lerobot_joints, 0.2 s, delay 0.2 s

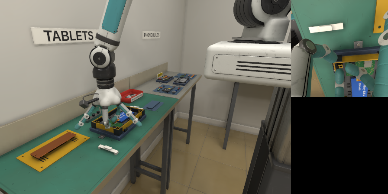R joints -24 48 111 -1 23 86, 487 191 77, -2 -1 -100, 48 -88 0, 23, tips 0 -20 133, 110 -35 132, 11 16 133, -11 16 132, -113 -37 129. Torso joints 866. Base. Camera 105 640 401, 43 -83 -35, -89 -46 1
{"j1.pos": -24.1, "j2.pos": 47.8, "j3.pos": 110.8, "j4.pos": -0.5, "j5.pos": 22.7, "j6.pos": 85.8, "grip.pos": 15, "thumb_x.pos": 0.0, "thumb_y.pos": -20.1, "thumb_z.pos": 132.5, "index_x.pos": 109.7, "index_y.pos": -35.2, "index_z.pos": 132.2, "middle_x.pos": 11.1, "middle_y.pos": 15.6, "middle_z.pos": 132.6, "ring_x.pos": -11.4, "ring_y.pos": 15.7, "ring_z.pos": 132.4, "little_x.pos": -112.8, "little_y.pos": -36.8, "little_z.pos": 129.0, "t1.pos": 866.1, "forward.pos": 0.0, "left.pos": 0.0, "turn_left.pos": 0.0}

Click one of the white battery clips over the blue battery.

{"j1.pos": -27.4, "j2.pos": 47.7, "j3.pos": 111.6, "j4.pos": 0.9, "j5.pos": 21.3, "j6.pos": 105.0, "grip.pos": 15, "thumb_x.pos": 0.0, "thumb_y.pos": -19.4, "thumb_z.pos": 132.8, "index_x.pos": 113.5, "index_y.pos": -36.5, "index_z.pos": 128.2, "middle_x.pos": 11.2, "middle_y.pos": 15.7, "middle_z.pos": 132.9, "ring_x.pos": -11.3, "ring_y.pos": 15.6, "ring_z.pos": 132.6, "little_x.pos": -113.2, "little_y.pos": -36.4, "little_z.pos": 128.6, "t1.pos": 866.1, "forward.pos": -0.1, "left.pos": 0.1, "turn_left.pos": 0.0}
